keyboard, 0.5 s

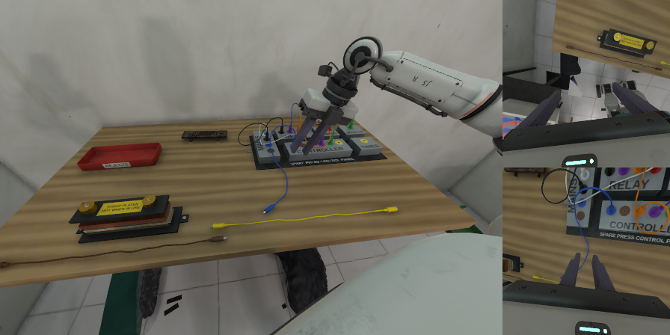R 148 314 438, -28 95 10, 96 27 9, 30. L -449 153 60, 0 100 0, 88 0 48, 128. Base. Head -29 42. Camera 439, 0 66 75, 100 0 0

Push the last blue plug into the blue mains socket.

R> a29 s41 k18 e11
